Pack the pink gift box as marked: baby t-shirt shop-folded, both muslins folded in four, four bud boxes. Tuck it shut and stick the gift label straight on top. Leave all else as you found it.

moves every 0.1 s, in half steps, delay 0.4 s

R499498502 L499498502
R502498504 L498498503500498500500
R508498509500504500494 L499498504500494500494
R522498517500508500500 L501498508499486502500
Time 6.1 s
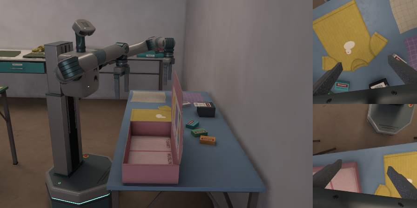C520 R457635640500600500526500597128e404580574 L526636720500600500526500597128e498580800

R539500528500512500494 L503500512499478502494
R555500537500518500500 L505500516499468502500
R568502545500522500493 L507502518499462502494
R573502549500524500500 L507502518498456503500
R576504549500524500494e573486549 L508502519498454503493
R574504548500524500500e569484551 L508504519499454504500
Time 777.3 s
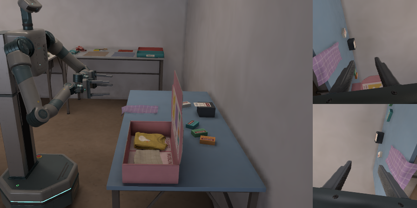C520 R426648714598500518500600500075e336666622 L426644748599500483500400500056e350652843

R497558500e497554500 L497558500e497556500
R497552500e500554500 L497552500e500552500
R497550500e502552501 L497550500e502552501
R497552500e502552501 L498550499e503552500
R497550500e503552500 L498550499e503552500
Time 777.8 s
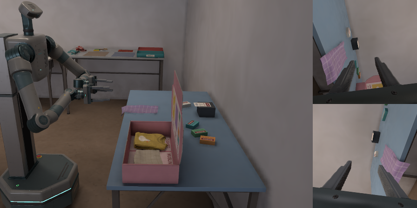C520 R426659714598500518500600500075e335676622 L426655748599500483500400500056e349662843

R498550499e503552500 L498550499e501554498
R498550499e503554500 L497550500e500554500
R498552499e502554501 L497550500e502554501
R497554500e502556501 L497552500e502554501
R499552502e502556501 L498554499e503554500
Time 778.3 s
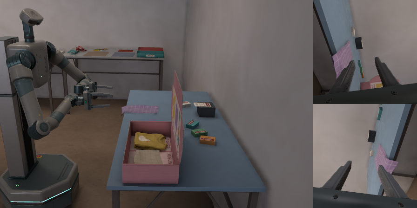C520 R426670714598500518500600500075e335687622 L426666748599500483500400500056e349674843

R499552502e502554501 L498554499e501554498
R500550500e502552501 L500550500e501552498
R498548499e503552500 L499548502e502552501
R498542499e506552499 L497542500e506550499
R497530500e507542501 L497530500e507540501
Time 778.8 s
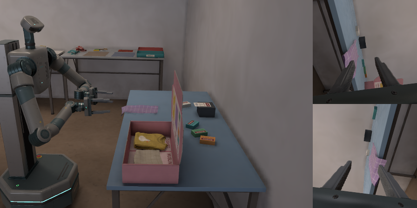C520 R426681714598500518500600500075e335698622 L426678748599500483500400500056e349685843

L498516499
hold
hold
R498500499
hold
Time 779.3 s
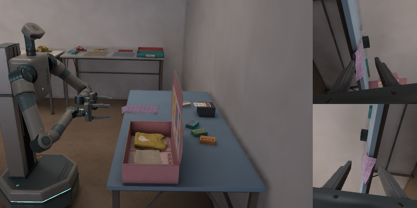C520 R426691714598500518500600500075e336709622 L426687748599500483500400500056e350695843

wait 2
R500500500 L502502501
L504504501500500500497
R504502501 L514510501
R508502503500500500497 L523516500
R514502505 L531520499
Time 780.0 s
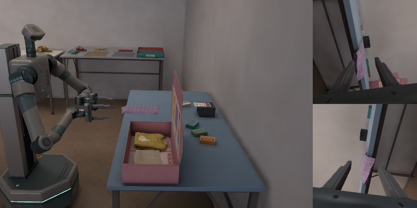C520 R426692714598500518500600500075e336710622 L426688748599500483500400500056e350697843

R517502508 L537522498500502500497
R521504509500502500500 L541520499
R523504510500502500497 L544516499
R524506511 L547512498
R527506514501500498497 L548506497e525488491
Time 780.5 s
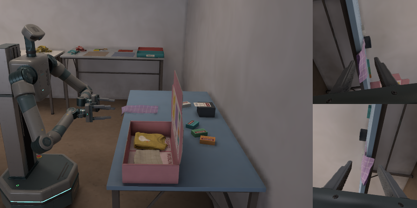C520 R428693715598500518500600500072e337710623 L430691748599500483500400500050e350696843

R529508515 L549504495e527486491
R531506516 L549502495
R529504515500500500500 L545500494
R525502514 L539498495
R518504509 L530498498
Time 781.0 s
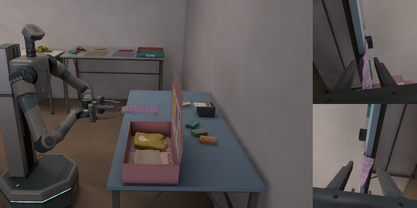C520 R433694717598500517500600500066e339711626 L440694748598500483500400500050e353695842

R511502506 L520498498
R506500502
hold
hold
hold
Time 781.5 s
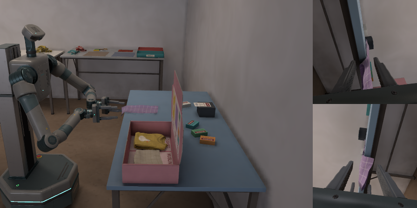C520 R439695720598500517500600500066e343711630 L448695747598500483500400500050e357693840

hold
hold
R499498502 L499498502
hold
hold
R499500502
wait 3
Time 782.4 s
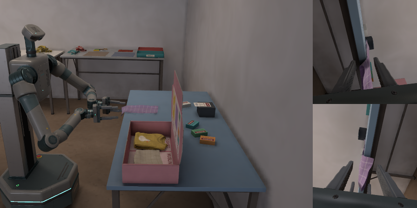C520 R439695720598500517500600500066e343711631 L449695747598500483500400500050e358693840

L497496500
L497494500
L497492500
L499490502500500500497
L499488502
L497486500500500500492
L496484499
L494486501500500500475
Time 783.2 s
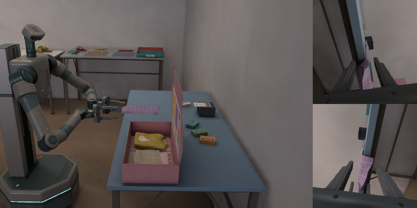C520 R439696721598500517500600500066e343711631 L449694747598500483500400500050e358693840

L494492501
L496498499500500500496
L498502499
L498502499
hold
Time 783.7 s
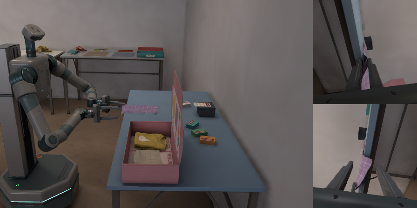C520 R439696720598500517500600500066e343711631 L449692748598500483500400500016e358692840

hold
hold
L498498499500500500494
L498498499500500500494
L500498500500500500494
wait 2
L497498500
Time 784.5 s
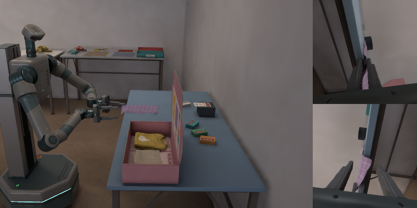C520 R439696721598500517500600500066e343711631 L449692747598500483500400500012e358692840

L497498500501500498495
hold
hold
hold
hold
hold
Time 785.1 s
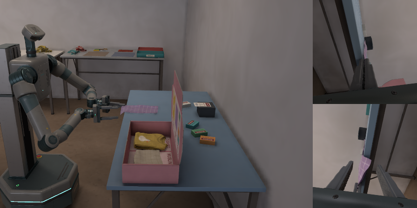C520 R439696720598500517500600500066e343711631 L449692748598500483500400500002e358692840

R500498500
R502498501500500500497
R506498505
R509498507
R513498510
R514500511500500500496 L498498499
R517500511e520494510
R518500509
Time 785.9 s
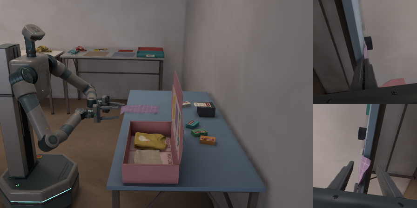C520 R440696721598500517500600500063e344711631 L449692748598500483500400499002e358692840

R518498509
R519498508
R519498508
R521498506500500500497
R521498506
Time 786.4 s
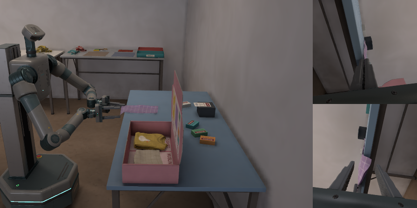C520 R443696723598500517500600500059e346710633 L449692748598500483500400499002e358692840

R519496505
R512490501
R506484499500500500496
R498480496
R495478494500500500497
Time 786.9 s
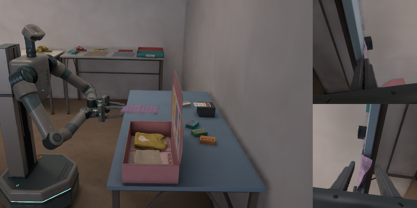C520 R448696725598500517500600500056e349710636 L449692748598500483500400499002e358692840

R493480489
R492484484500500500494
R492488481
R490490480500500500493
R492492481
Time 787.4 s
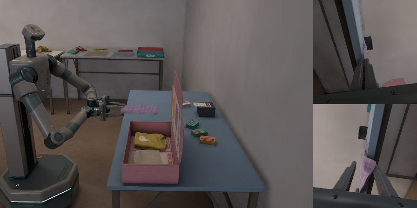C520 R449693724598500517500600500049e351709636 L449692748598500483500400499002e358692840

R493494479500500500493
R493496479
R495498481501500498497
R495500486
R497500490
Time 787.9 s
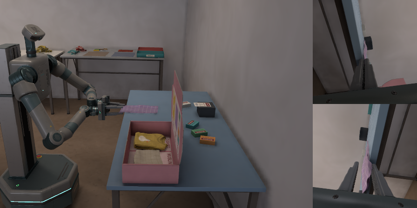C520 R448691721598501517499600500036e350708632 L449692748598500483500400499002e358692840

R498498493498500499500
R498498496
hold
hold
R499498502
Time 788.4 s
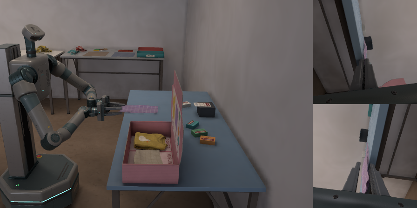C520 R447691718598500517500600501026e348707629 L449692748598500483500400499002e358692840

R498498503
R498498506
R498498506500500500497e508496506
R498498509
R500498510500500500492
R498502509
